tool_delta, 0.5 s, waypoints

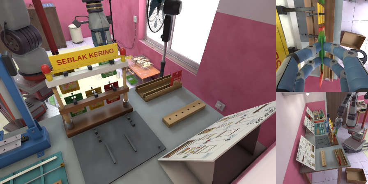R -138 276 592, 11 98 -17, -49 20 85, 0, tips 18 -6 146, 18 7 146, -18 7 147, -18 -7 146. Base. Camera 572, 1 64 77, 100 -1 0

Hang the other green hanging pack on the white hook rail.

R500496502500501500500t500508496i500488494m500486493r500514493
